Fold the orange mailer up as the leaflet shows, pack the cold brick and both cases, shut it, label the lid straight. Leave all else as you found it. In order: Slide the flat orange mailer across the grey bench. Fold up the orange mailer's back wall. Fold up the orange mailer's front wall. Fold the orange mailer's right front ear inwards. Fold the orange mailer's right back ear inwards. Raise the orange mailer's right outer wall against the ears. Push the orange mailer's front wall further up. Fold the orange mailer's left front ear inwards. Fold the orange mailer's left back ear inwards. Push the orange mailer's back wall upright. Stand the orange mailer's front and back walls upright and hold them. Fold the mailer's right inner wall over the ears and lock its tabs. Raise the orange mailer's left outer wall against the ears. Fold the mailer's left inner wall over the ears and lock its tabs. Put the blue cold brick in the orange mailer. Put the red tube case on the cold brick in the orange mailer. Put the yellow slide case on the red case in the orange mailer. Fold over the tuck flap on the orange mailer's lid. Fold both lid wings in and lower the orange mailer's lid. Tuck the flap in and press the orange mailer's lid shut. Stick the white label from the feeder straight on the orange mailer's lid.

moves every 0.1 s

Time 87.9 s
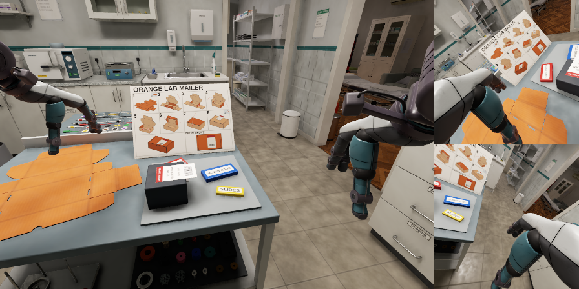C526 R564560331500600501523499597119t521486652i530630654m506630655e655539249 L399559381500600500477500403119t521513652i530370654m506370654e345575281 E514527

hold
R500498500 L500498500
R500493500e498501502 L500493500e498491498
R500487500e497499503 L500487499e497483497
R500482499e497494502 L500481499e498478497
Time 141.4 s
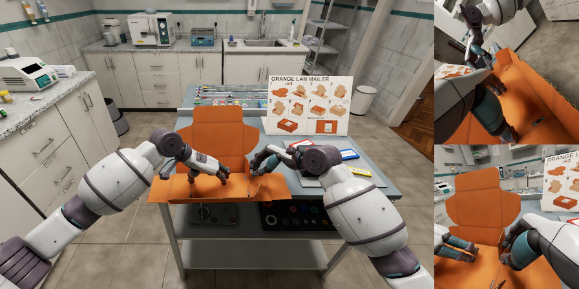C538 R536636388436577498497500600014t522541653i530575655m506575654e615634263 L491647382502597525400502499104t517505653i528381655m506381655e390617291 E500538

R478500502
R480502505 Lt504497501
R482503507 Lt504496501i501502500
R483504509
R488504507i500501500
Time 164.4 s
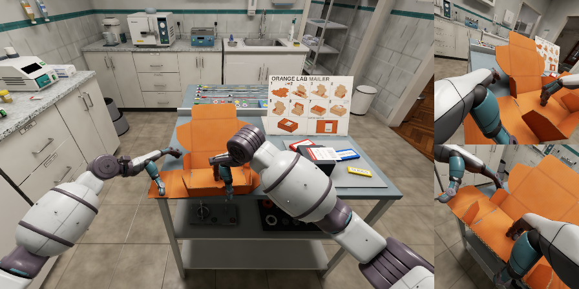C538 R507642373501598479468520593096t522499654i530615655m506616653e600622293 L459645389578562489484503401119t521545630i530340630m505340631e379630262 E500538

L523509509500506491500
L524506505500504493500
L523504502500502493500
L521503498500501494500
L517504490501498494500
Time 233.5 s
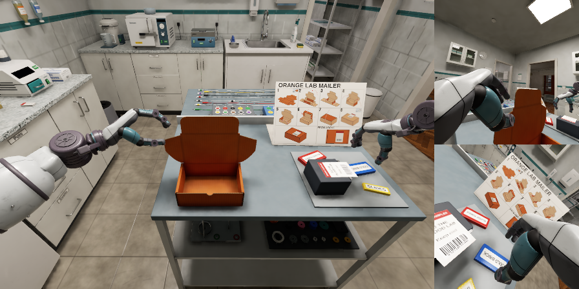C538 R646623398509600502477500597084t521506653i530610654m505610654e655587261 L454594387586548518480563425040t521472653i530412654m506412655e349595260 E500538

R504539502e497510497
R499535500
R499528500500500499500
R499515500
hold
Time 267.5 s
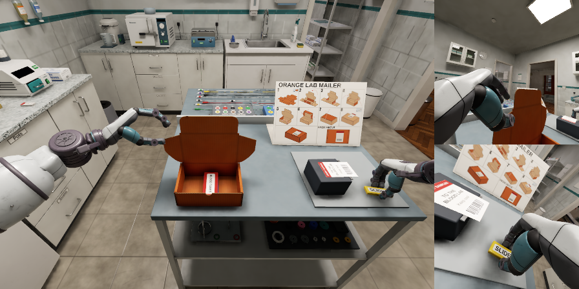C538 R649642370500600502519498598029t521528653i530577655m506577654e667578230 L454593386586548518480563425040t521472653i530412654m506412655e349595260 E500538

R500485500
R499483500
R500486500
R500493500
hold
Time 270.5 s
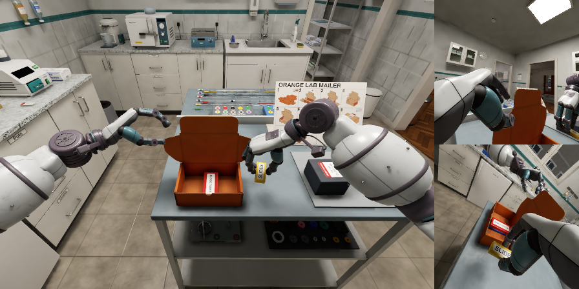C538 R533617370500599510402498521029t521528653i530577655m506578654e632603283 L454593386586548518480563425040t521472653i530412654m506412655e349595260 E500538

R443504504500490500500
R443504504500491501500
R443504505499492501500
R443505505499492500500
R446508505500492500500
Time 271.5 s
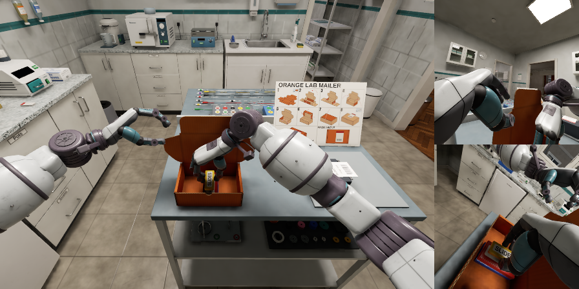C538 R492633374498600505400498500029t521528653i530577655m506578654e598611303 L454593386586548518480563425040t521472653i530412654m506412655e349595260 E500538

R501519500
R500509500
hold
hold
L500501501
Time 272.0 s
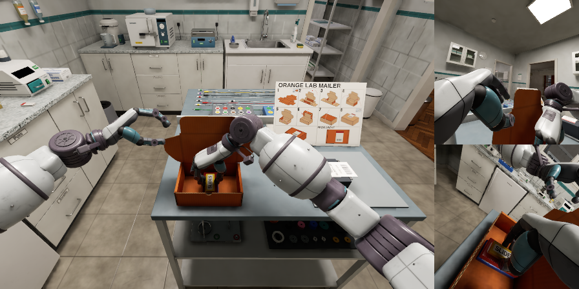C538 R492636374498600506400498500029t521528653i530576654m506577654e598613302 L454593387586548518480563425040t521472653i530412654m506412655e349595260 E500538

Rt501514498i500491498m500495499
Rt500505499i500497499m500498499 L499500502502500500500
R500503500t500499500i500501500m500501500 L497500503503501500500
R500498500 L498501503502501500500
R500490499i500502500m500501500
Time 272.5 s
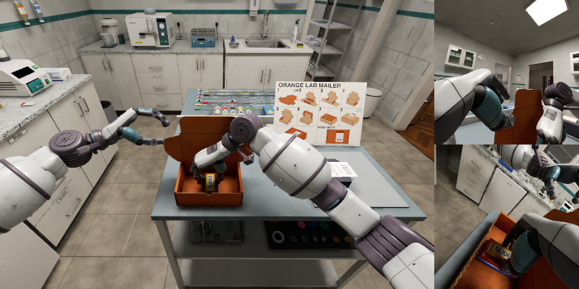C538 R492635374498600505400498500032t521525654i530578655m506578655e598613301 L454593387586547518480565427040t521472653i530412654m506412655e350597260 E500538

R500475498t500500499m500501500
R500463496500502500500t500498500i500503500m500503500
R497464493500508501500t500494500i500509500m500509500
R494475491499514501500t500493500i500513500m500513500
R492488488499522501500t501492500i500514500m500513500
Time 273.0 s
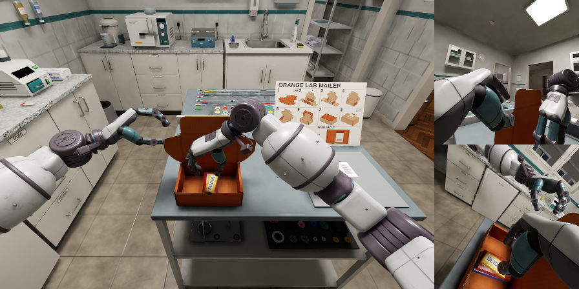C538 R491620371498600505401497515050t521520653i530589654m506590655e600609304 L454593387586547518480565427040t521472653i530412654m506412655e350598260 E500538

R490495486500529501500t501492500i500512500m500512500
R488500484500532501500t501491500i500511500m500511500
R487500484500533501500t500494500
R487502484500533501500t500498500
R487502484500533501500t500501500 L499500500
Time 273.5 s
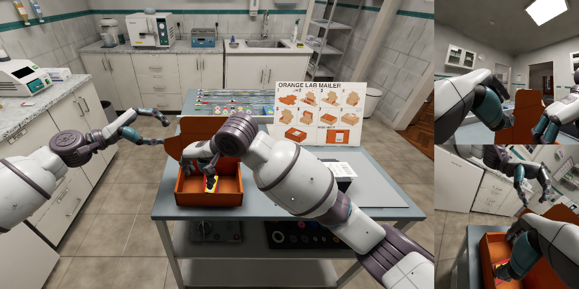C538 R485620362499600505427495568071t521511653i530602655m506603655e598617298 L454593387586547518480565427040t521472653i530412654m506412655e350597260 E500538

R487503484500533501500t500502500
R487503485500533501500
R487502485500533501500
R487502485499533500500e461514501
R488506486498530499500e461511502
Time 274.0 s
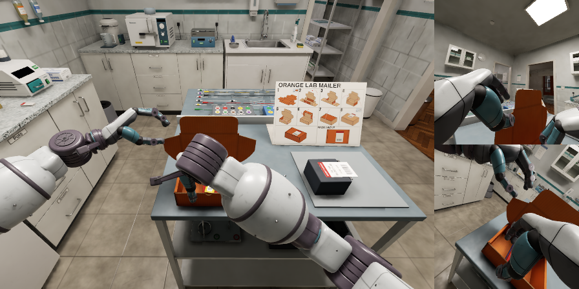C538 R478621355498600505479495598070t521512653i530602655m506603655e581627296 L454593387586547518480565427040t521472653i530412654m506412655e350597260 E500538

R490511489497525499500e466509501
R493520492493516498500e480504502
R496526497490508498500e494497504
R499531501488503499500e499499501
R500531501488501500500e498505496
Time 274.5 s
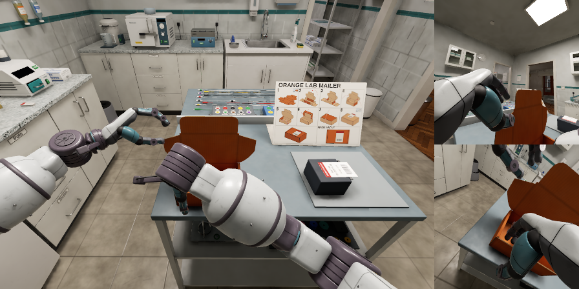C538 R476634352500599489500511599070t521512653i530602655m506603655e573629296 L453593387586547518480565427040t521472653i530412654m506412655e350597260 E500538

R500521500492500500500
R500506500497500500500
hold
hold
R500506497 L504501502
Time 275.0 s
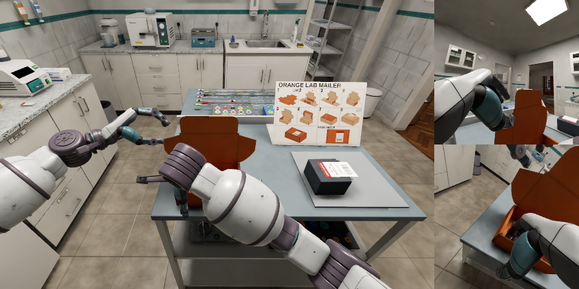C538 R476637351500599484501516599070t521512653i530602655m506603655e572630295 L454593387586547519480565427040t521472653i530412654m506412655e350597260 E500538

R500512495 L508501503
R500514495 L511500503
R500512496 L511499503
R500512497 L510500503
R500512499 L509500503
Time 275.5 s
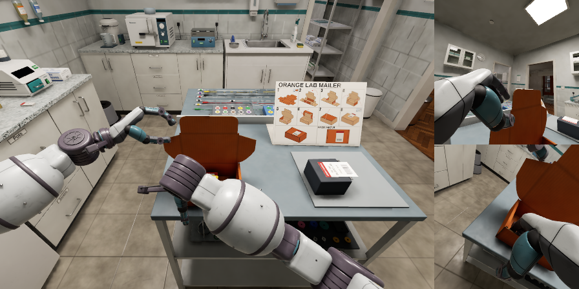C538 R476643349500599485500515599070t521512653i530602654m506603654e573633292 L459593389586547518480565427040t521472653i530412654m506412655e352598263 E500538

L505500502
Ri500502500
Rm499501500
R500506500i500503501m499502500
L500500501
hold
Ri500504500 L500500502
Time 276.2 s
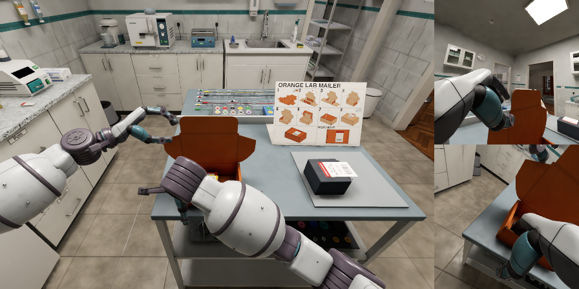C538 R476643350499599486500514599070t521512653i530601655m505604654e574633292 L460593389586547519480565427040t521472653i530412654m506412655e353598264 E500538

Rm501500500
Ri500505500
hold
hold
Ri500506501m500499501 L510501504
L521502508
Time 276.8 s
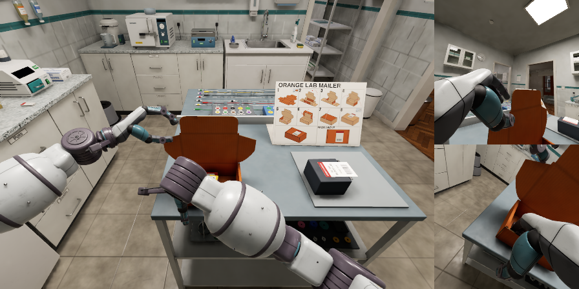C538 R476643350499599486500514599070t521512653i529602655m506604654e574633292 L461593390586547519480565427040t521472653i530412654m506412655e353598266 E500538

L527502509501501500500e511502517
Ri501506500 L525502508503501499500
Ri501507500 L518501505512502499500
Rm499500500 L511502502522504498500
L504503500530506497500e556568494
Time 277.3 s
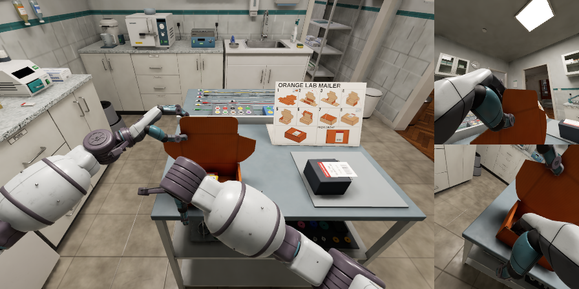C538 R476643350499599487500513599070t521512653i530602655m506603655e574633292 L472593393587543523478577440040t521472653i530412654m506412655e366612270 E500538

Ri501508500 L500503498534507496500e562561497
L498503496536509497500
L498504495535511498500e551527515
L499505495533512500500e537511522
L499506496531512502500t495499500e526499526
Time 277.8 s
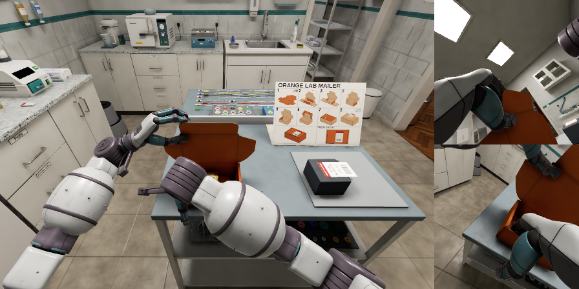C538 R476643350499599486500514599070t521512653i530603655m505603655e574633292 L472594390593524528476597499042t526473653i530410654m506412655e392632274 E500538

Ri500508499 L499507497528511504500t493499500i500503501e518493527
Rm500500499 L500508497525510505500t492500500e512490524
L500511496519508505500t491501500e506491517
Rm501500500 L499513495512505504500t490502500i501504499
L499516495502501503500t492505500i501504499
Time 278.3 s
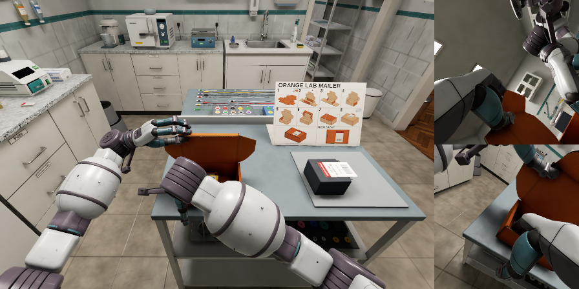C538 R476643350499599486500514599071t521512653i530604654m506603654e574633292 L472597387595520523472588539035t522467653i529411655m506412655e397629283 E500538

L499519494492497501500t493507500
Ri500506501 L499520493482493499500t496507500
L499521493475489497500t498505500i501505499e485517460
L500520493470488496500t504500501i501506499e480514456
L500519493467487496500t505498501e476508456
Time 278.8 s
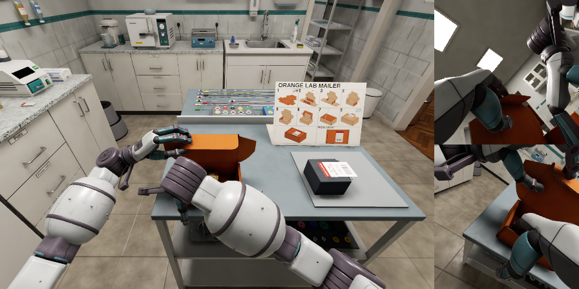C538 R476643350499599486500514599071t521512653i530604655m506603654e574633292 L472606383593526527472596503045t517475653i531411655m506408655e391636267 E500538

Ri501506500 L501519494465487497500t505498500i500505499e470501459
L502520496466488498500m500511498e466493466
L502517499477492499500i499501499m500520496e475492480
L499508501i499497500m499520495
Ri500505500 L497498501503501500500m499513497
